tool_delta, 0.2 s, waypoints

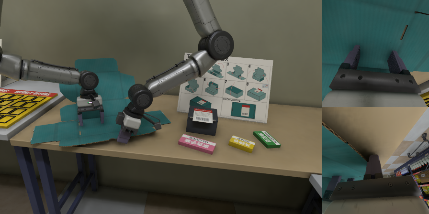R -117 435 649, -34 93 -14, 23 -6 -97, 0. L -269 439 780, 6 99 -16, -94 0 -34, 72. Base. Camera 457, 2 42 91, 100 -5 0

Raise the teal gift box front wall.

R499493497501490491500 L501502508500502501500 B500500500
